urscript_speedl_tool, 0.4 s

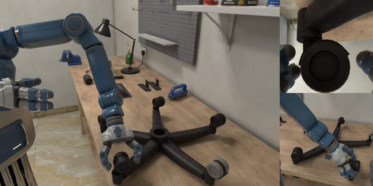R -278 222 535, 81 17 56, 56 5 -83, 115, tips 0 -72 116, 15 70 117, -15 70 117. L -61 474 542, 22 66 -72, 96 -3 26, 72, tips 0 48 116, 15 -46 118, -16 -46 117. Camera 1447, 0 40 92, 100 1 0

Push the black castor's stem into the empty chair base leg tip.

speedl(in_tool([0.000, 0.000, 0.000, 0.00, 0.00, 0.00]), a=5) # right
rq_move(0) # right
set_thumb([0.000, 0.000, 0.000]) # right
set_index([0.000, 0.000, 0.000]) # right
set_middle([0.000, 0.000, 0.000]) # right
speedl(in_tool([-0.024, 0.002, -0.086, 0.00, 0.00, 0.00]), a=5) # left
rq_move(93) # left
set_thumb([0.000, 0.000, 0.000]) # left
set_index([0.000, -0.003, 0.000]) # left
set_middle([0.000, 0.000, 0.000]) # left
